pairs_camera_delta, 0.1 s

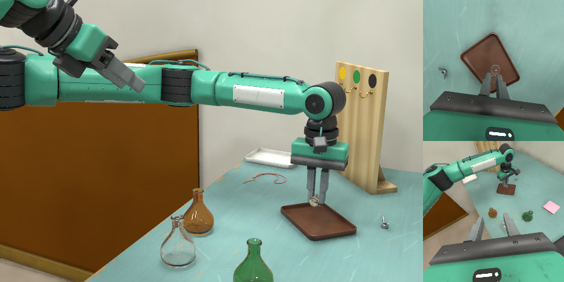R -135 -95 731, 59 47 66, 64 21 -73, 45. L 225 118 971, 0 96 29, -91 -12 40, 13. Camera 447, 0 -96 -28

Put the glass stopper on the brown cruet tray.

R: position x=+0 y=+0 z=+0 | L: position x=+0 y=+7 z=+2 rotation rx=+0.0 ry=+0.0 rz=+0.0 grip=-12
